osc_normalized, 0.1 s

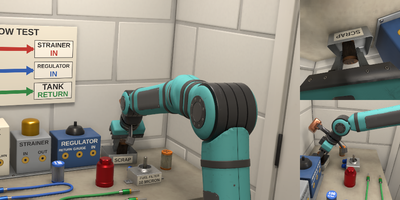R 864 -136 51, 52 -9 -85, 16 99 0, 37. Camera -510 595 580, 83 -51 -22, -51 -86 7

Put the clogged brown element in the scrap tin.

[0.001, 0.000, -0.010, 0.000, 0.000, 0.000, 0.51]
